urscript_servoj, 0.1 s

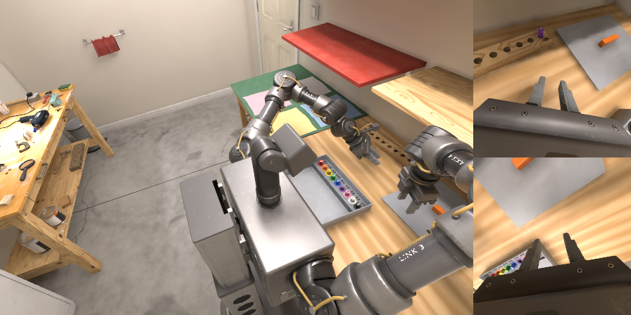R joints 137 9 -123 106 -54 38 -154, 475 -90 147, 0 0 -100, -34 -94 0, 44. L joints 111 42 -114 117 -35 -15 -60, 595 149 74, 54 -48 -69, -66 -75 0, 27. Torso joints 552. Base. Camera -78 -355 860, 13 71 -70, 93 -33 -16
servoj([2.3972, 0.1569, -2.1416, 1.8553, -0.9387, 0.6716, -2.6865]) # right
rq_move(154) # right
servoj([1.9404, 0.7383, -1.9918, 2.0426, -0.6103, -0.2555, -1.0544]) # left
rq_move(192) # left
set_torso([0.552])
set_base([0.000, 0.000, 0.0000])

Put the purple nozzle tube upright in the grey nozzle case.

servoj([2.3979, 0.1579, -2.1417, 1.8550, -0.9387, 0.6728, -2.6875]) # right
servoj([1.9452, 0.6233, -2.0030, 1.9885, -0.6691, -0.3621, -0.8579]) # left
set_base([0.000, 0.000, -0.0002])
